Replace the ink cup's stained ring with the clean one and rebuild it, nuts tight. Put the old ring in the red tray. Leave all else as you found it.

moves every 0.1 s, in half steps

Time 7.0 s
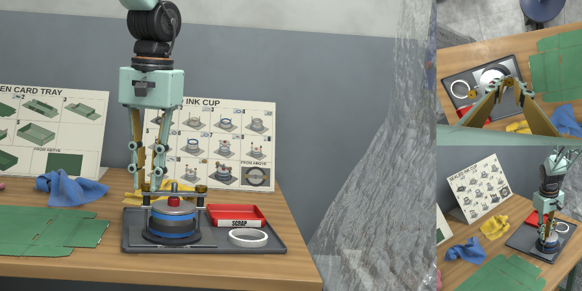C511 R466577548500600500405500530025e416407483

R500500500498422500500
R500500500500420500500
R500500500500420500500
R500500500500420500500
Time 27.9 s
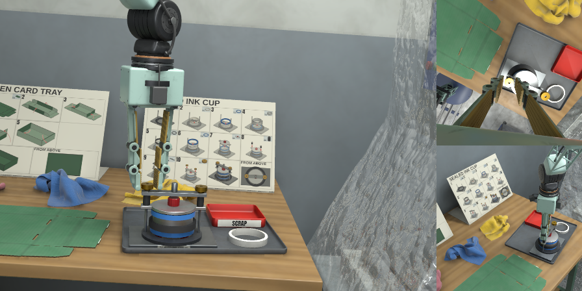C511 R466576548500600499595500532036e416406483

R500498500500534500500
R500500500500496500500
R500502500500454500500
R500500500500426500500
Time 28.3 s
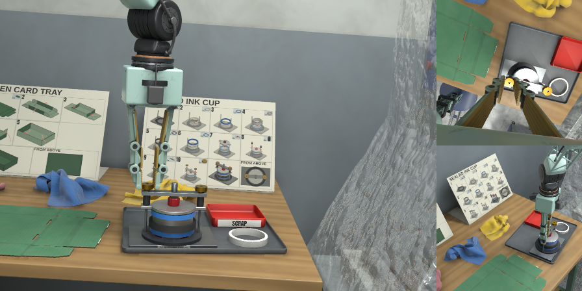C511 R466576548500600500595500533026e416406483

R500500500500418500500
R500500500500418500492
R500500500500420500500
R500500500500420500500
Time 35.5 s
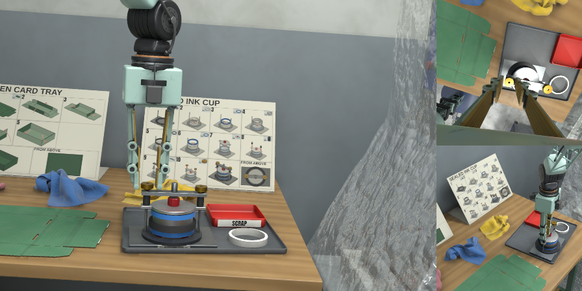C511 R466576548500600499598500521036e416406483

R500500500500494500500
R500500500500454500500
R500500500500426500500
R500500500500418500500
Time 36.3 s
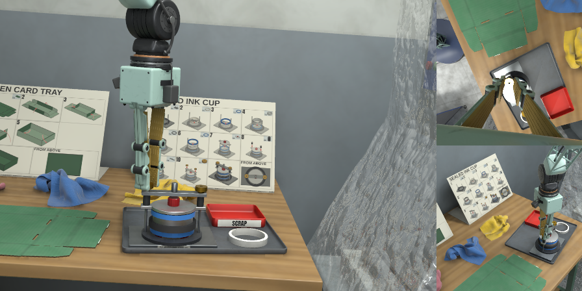C511 R466576548501600500537500593026e416406483

R500498500500420502500
R500498500498420502500
R500498500498420500500
R500498500498418500500
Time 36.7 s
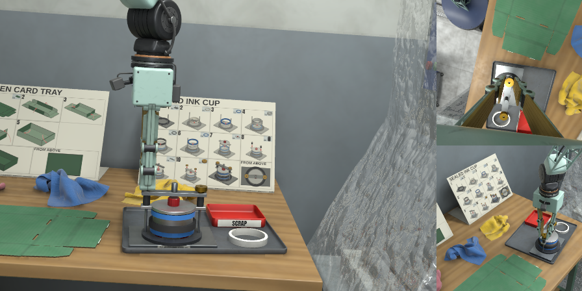C511 R466576548500600500476500597026e416406483

R500498500498418500500
R500498500498420500500
R500498500500420500500
R500498500500420500500
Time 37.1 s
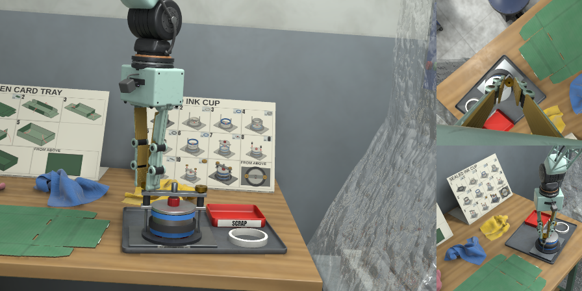C511 R466576548500600500423500564026e416406483

R500498500500420500500
R500496500500420500500
R500496500500420500500
R500496502500420500500
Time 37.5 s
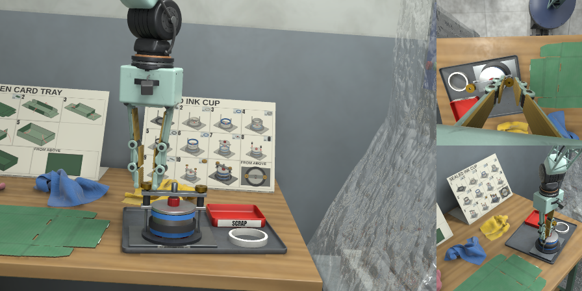C511 R466576548500600500401500515026e416406483

R500496502498420500500
R500496500500420500500
R500496500500420500500
R500496500500420500500
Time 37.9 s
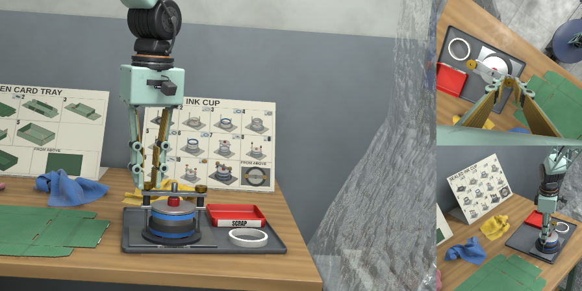C511 R466576548500600500411500455026e416406483

R500496500500420500500
R500496500500420500500
R500496500500420500500
R500496500500418500500
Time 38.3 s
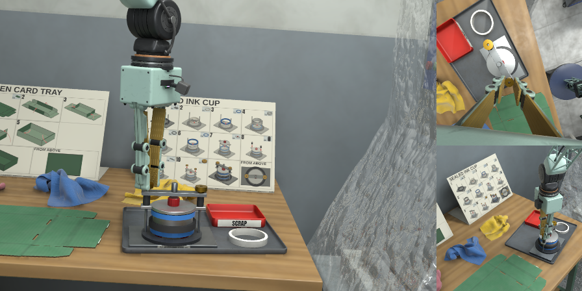C511 R466576548501600500454500411026e416406483

R500496500500420500500
R498496500498420500500
R498500500498420500500
R500500500500420500500
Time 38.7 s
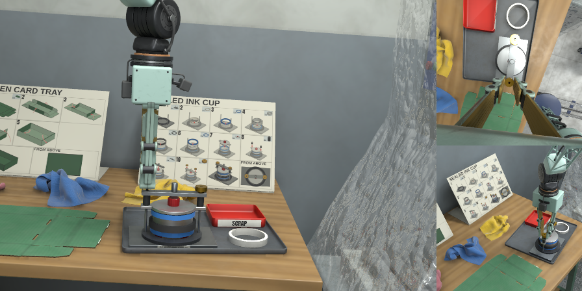C511 R466575548501600499522499402026e416406483

R500500500500420502500
R500500500500422502500
R500500500500448500500
R500498500500480500500
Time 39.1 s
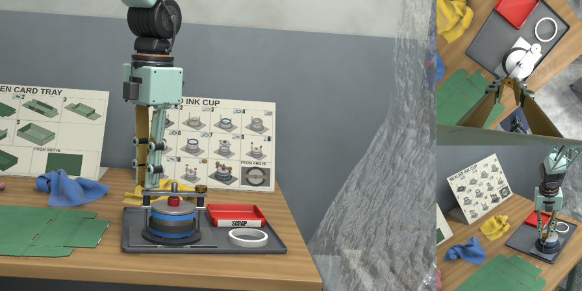C511 R466575548500600500563500422026e416406483

R500498500
hold
hold
R500488500500508500500
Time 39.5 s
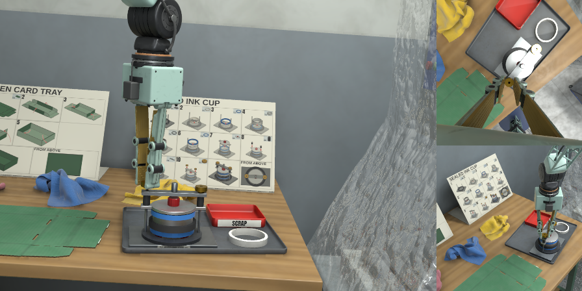C511 R466575548500600499563500423026e416406483

R500470500500518500500
R500446500500540500500
R500430500500564500500
R498422502500576500500
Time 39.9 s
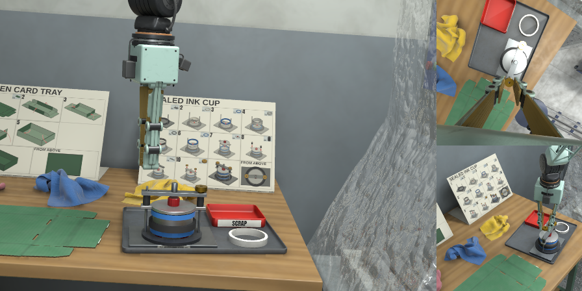C511 R466564548501600500538500407026e412401478

R497428506500578500500
R493440517498578500500
R490454527498576502500
R484468538498574502500
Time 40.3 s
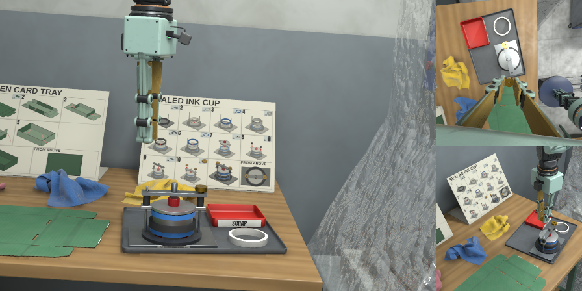C511 R464550552501600500471500404026e408396475

R480482547500574500500
R477496555502572500500
R477508557502572500500
R477518555502572500500
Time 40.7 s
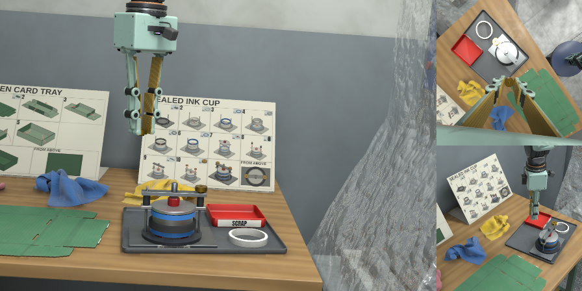C511 R459549564500600499425499434026e405399481

R480530547502574500500
R484540536502574498500
R490554525504576499500
R494562513504576499500
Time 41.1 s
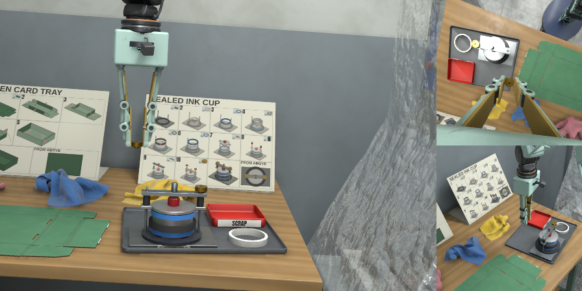C511 R456559571501600499401500487026e406405489

R499570504502578500500
R500578502502580498500
R500582500502580498500
R500580498502578498500
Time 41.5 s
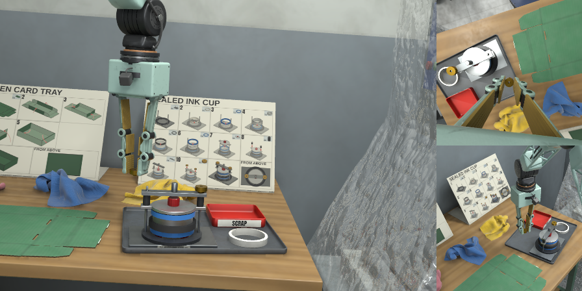C511 R456576572500600499411501546026e410413496

R500578498502578498500
R500580498502580498500
R500580498502580498500
R502576500502574498500
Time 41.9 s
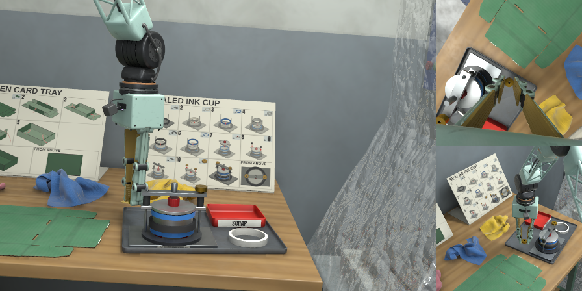C511 R456592571500600499448501585026e414422503

R500564500502558498500
R500552500502540498500
R500534500502520498500
R498520498
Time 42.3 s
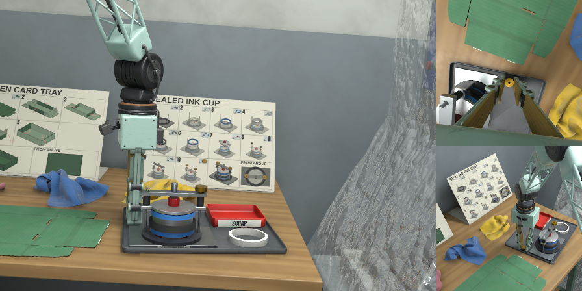C511 R456604572501600500478501598026e416429507

R500508498500500500500
R500502500
hold
hold
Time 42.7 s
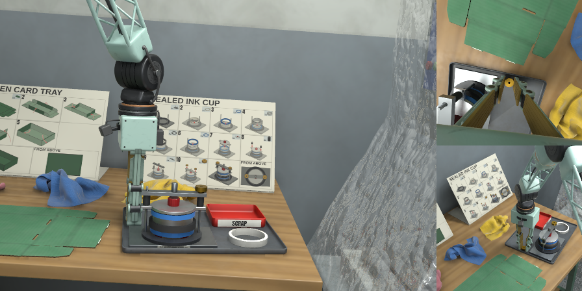C511 R456605571501600499478501598026e417429507

R500500500500500500500
hold
hold
hold
R500500500500500500512
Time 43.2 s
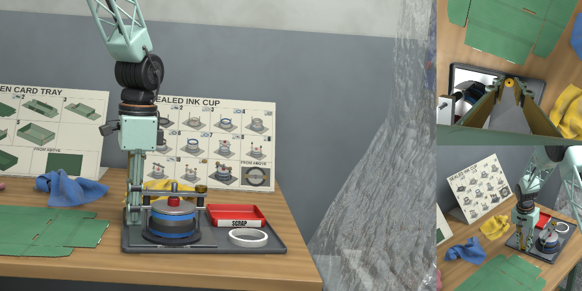C511 R456605571500600499478501598026e417429507

hold
hold
hold
R500498500
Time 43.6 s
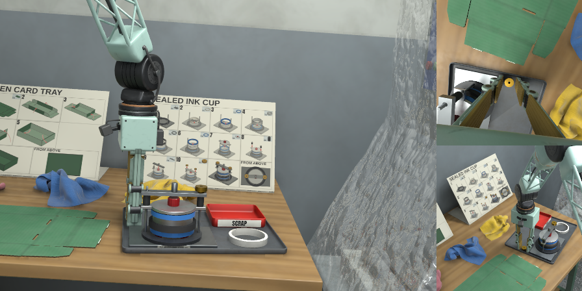C511 R456605571500600499478501598038e417430507

R500486500500502498500
R500472500502508498500
R504450499502534500500
R509436495500562500500
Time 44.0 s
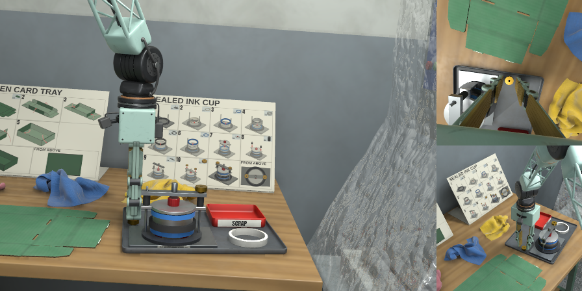C511 R456599571501600500490500599038e415425504

R515428492500576500500
R524434488500578502500
R537442484498578502500
R544448481498578502500
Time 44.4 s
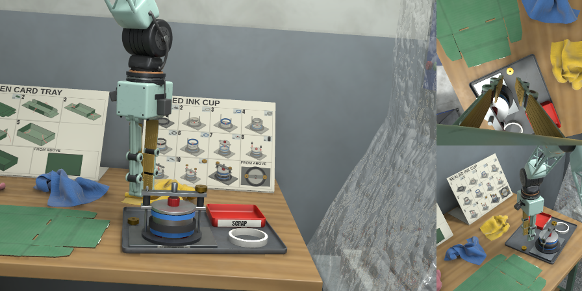C511 R462584569501600500547500588038e415417497

R552454478500580500500
R559460471500578500500
R566466470500578500500
R570466467498578500500
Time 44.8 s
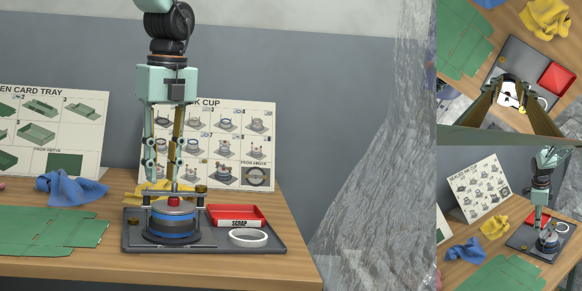C511 R474575563500600500589500545038e420414490

R570466467498578500500
R570468467500578498500
R568474468500578498500
R561482471498576498500
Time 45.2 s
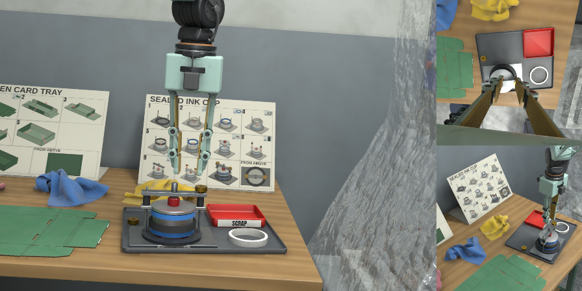C511 R489567555500600500599500486038e427413483

R541504482498562498500
R520520491498548498500
R507518497498528498500
hold
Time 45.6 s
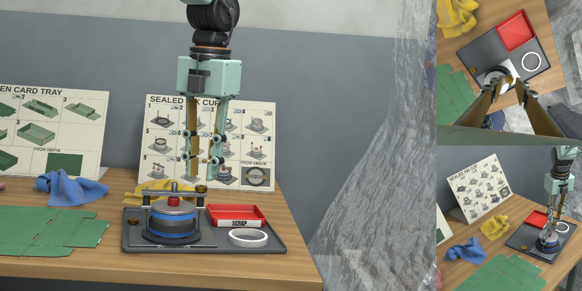C511 R496570553500600499587500450038e431416483

R498500500
hold
hold
R500500500
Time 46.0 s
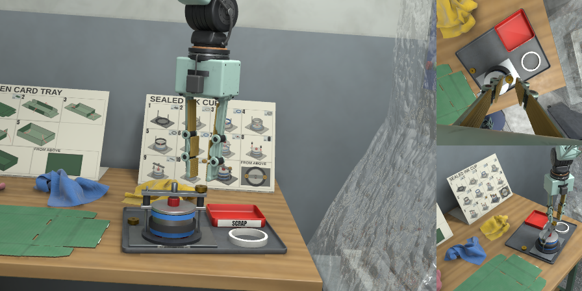C511 R495570553501600499587499450038e430416483

R500504500
R500512500502500500500
R500520500
R502526500
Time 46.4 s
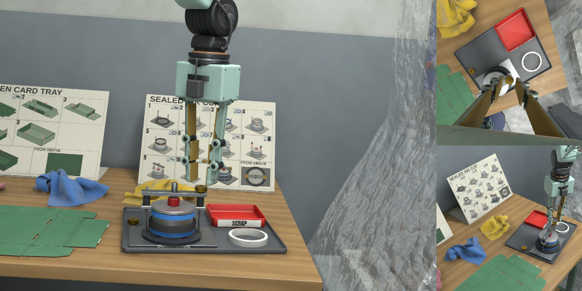C511 R495573553500600500587500450038e431416483

R500526500
R500520500
R500512500
hold
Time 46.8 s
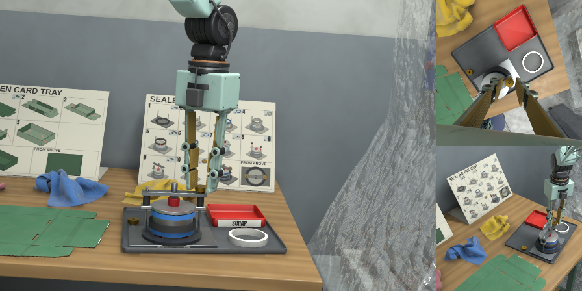C511 R496576553500600500587500450038e433419485

hold
R498498500500500500478
R500500500
hold
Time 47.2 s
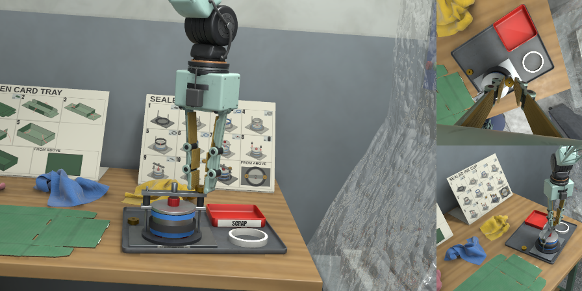C511 R495577553500600500587500450026e432419485

hold
hold
hold
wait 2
R500500500500466500500
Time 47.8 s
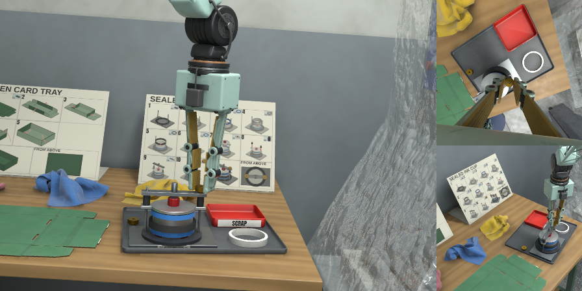C511 R495577553500600500588500453025e433419485

R500500500500432500500
R500500500500418500500
R500500500500418500500
R500500500500420500500
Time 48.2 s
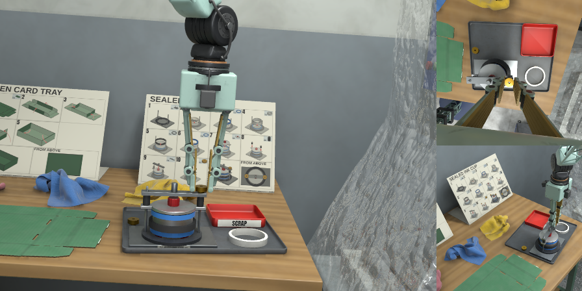C511 R495577553500600500600500505025e433419485

R500500500500420500500
R500500500500420500500
R500500500500420500500
R500500500500420500500
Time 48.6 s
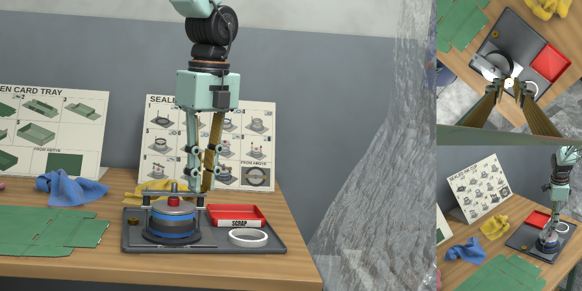C511 R495577553500600500574500568025e433419485

R500500500500422500500
R500500500500422500500
R500500500500420500500
R500500500498420498500
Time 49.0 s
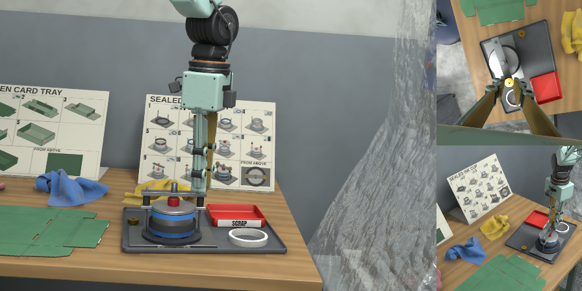C511 R495577553500600500521500598025e433419485

R500500500500420498500
R500500500500420500500
R502500500498422502500
R500500500500422500500
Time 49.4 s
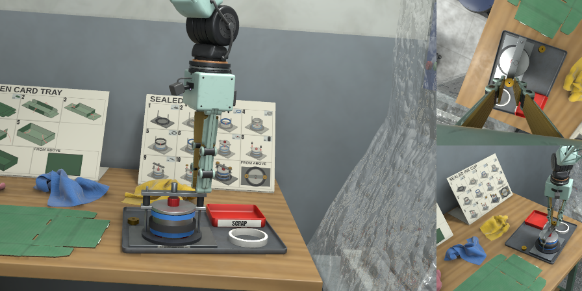C511 R495577553499600500468500595025e433419485

R500500500500420498500
R500500500500420498500
R500500502500420500500
R500500502500422500500
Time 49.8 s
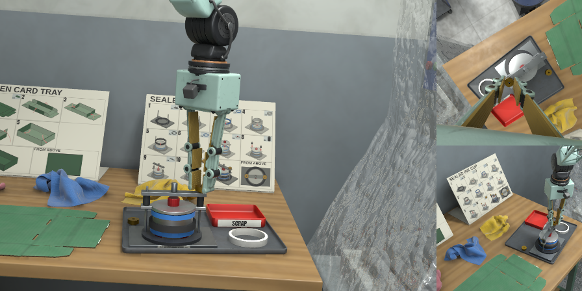C511 R495577553500600500415500553025e433418484

R500500502500422500500
R500500500500420500500
R500500500500420498500
R500500502500422500500
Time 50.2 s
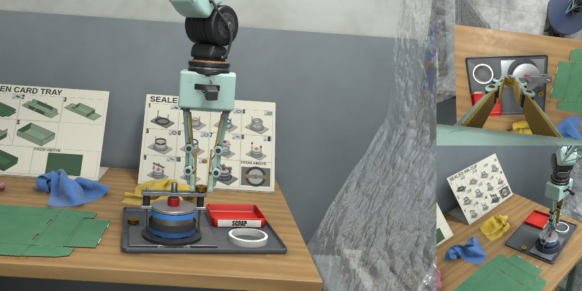C511 R495577553500600500400500502025e433418484

R500500502500422500500
R500500502500420498500
R500500502500420498500
R500500502500420500500
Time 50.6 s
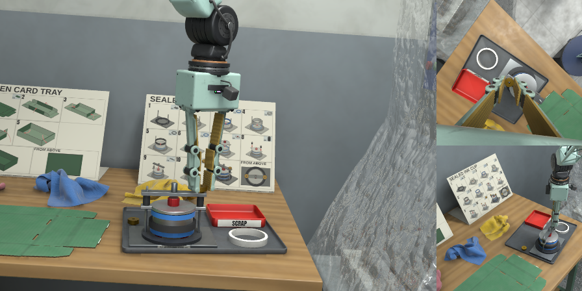C511 R496576553500600500422500438025e433419485

R500500500500420500500
R500500500500422500500
R500500502500422500500
R500500502500420500500
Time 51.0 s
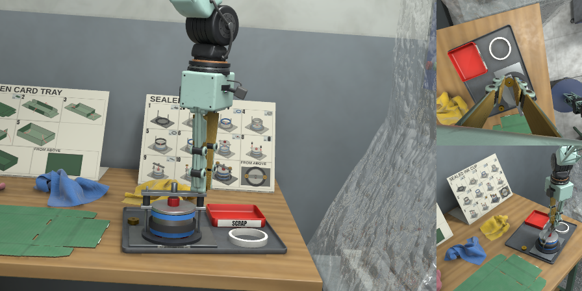C511 R496576553500600500465500406025e433419485

R500500500500420500500
R500500500500422500500
R500500500500422500500
R500500500500420500500
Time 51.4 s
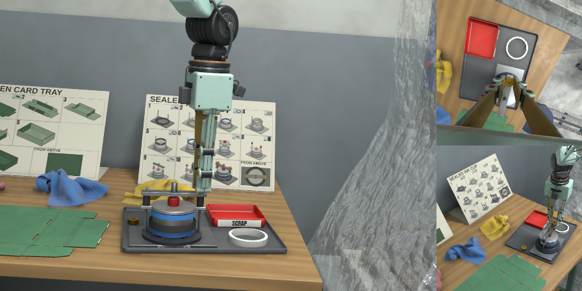C511 R496576553500600500533500405025e433419485

R500500500500430500510
R500500500500458500500
R500500500500486500500
hold
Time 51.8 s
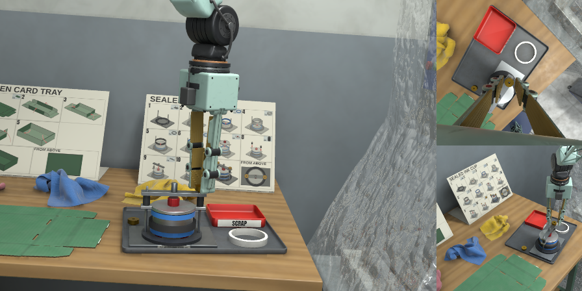C511 R496576553500600500557500418036e433419485

hold
hold
hold
R498500500500534500500
R500500500500568500500
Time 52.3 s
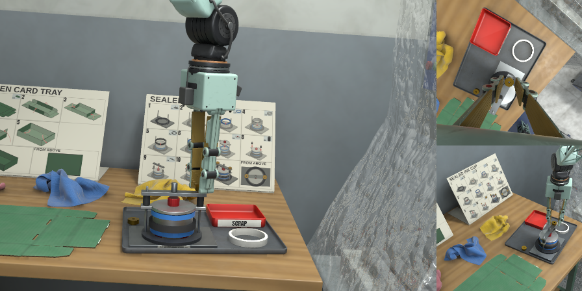C511 R495576553500600500548500412036e433419485

R500500500500580500500
R500500500500582500500
R500500500500582500500
R500500500500580500500
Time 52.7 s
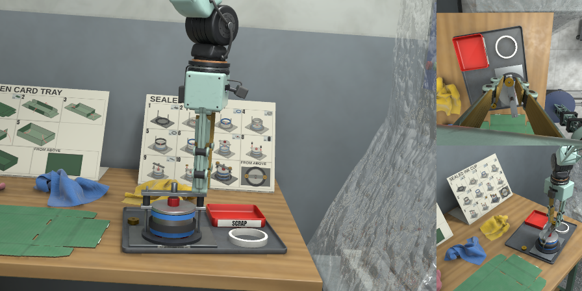C511 R495576553500600500479500402036e433419485

R500500500500580500500
R500500500500578500500
R500500500500578500500
R500500500500580500500
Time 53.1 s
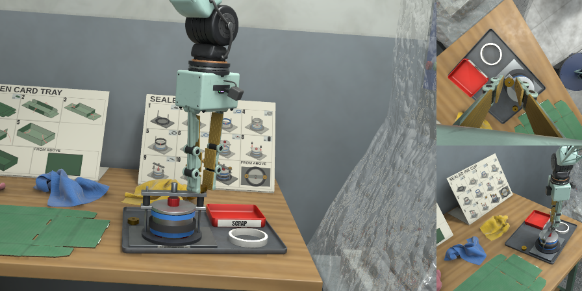C511 R495576553500600500426500432036e433419485

R500500500500580500500
R500500502500580500500
R500500502500580500500
R500500500500580500500
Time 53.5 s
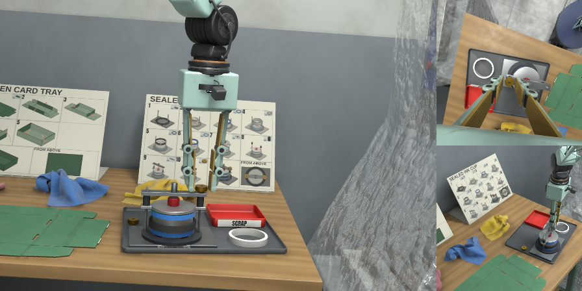C511 R495576553500600500401500488036e433419485

R500500498500580500500
R500500500500580500500
R500500500500580500500
R500500500500580500500
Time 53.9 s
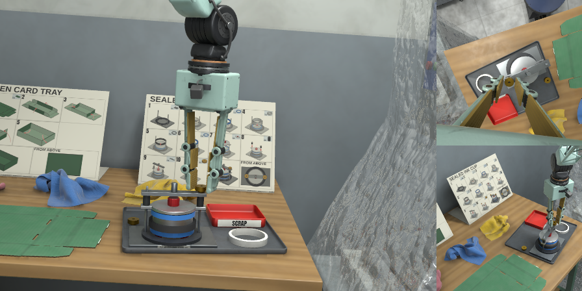C511 R495576553500600500412500548036e432419485

R500500500500580500500
R500500500500580500500
R500500500500580500500
R500500500502580500500
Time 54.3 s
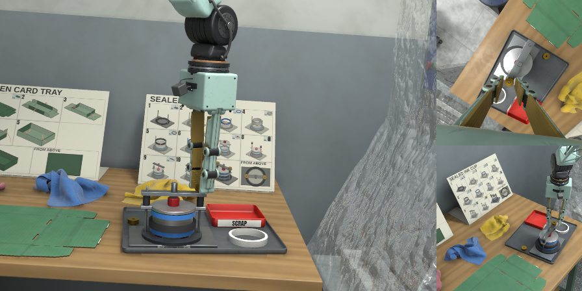C511 R495576553500600500457500590036e432419485

R500500500502580500500
R500500500500580500500
R500500500500578500500
R500500500500578500500
